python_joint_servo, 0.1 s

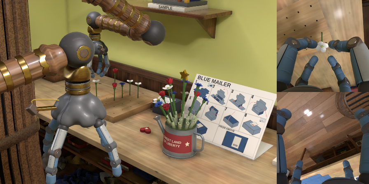R joints 66 61 -97 130 63 -103 -27, 496 -232 328, 0 0 -100, 0 100 0, 195, tips 0 -110 179, 109 0 179, 0 109 179, -109 0 179. L joints 49 57 103 116 -55 -94 -67, -99 667 226, 1 0 -100, 19 -98 1, 47, tips 0 34 179, 34 0 178, 0 -33 178, -33 0 179. Torso joints 580. Camera 1037 -911 816, -46 82 -34, 87 49 2
right.servo_j([1.151, 1.057, -1.697, 2.270, 1.093, -1.804, -0.475])
right.gripper.move(0.195)
right.move_thumb(0.000, -0.110, 0.179)
right.move_index(0.109, 0.000, 0.179)
right.move_middle(0.000, 0.109, 0.179)
right.move_ring(-0.109, 0.000, 0.179)
left.servo_j([0.850, 0.992, 1.803, 2.029, -0.957, -1.649, -1.169])
left.gripper.move(0.047)
left.move_thumb(0.000, 0.034, 0.179)
left.move_index(0.034, 0.000, 0.178)
left.move_middle(0.000, -0.033, 0.178)
left.move_ring(-0.033, 0.000, 0.179)
torso.move(0.580)

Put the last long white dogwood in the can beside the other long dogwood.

right.servo_j([1.149, 1.058, -1.697, 2.267, 1.093, -1.804, -0.477])
left.servo_j([0.868, 0.994, 1.810, 2.009, -0.949, -1.640, -1.140])
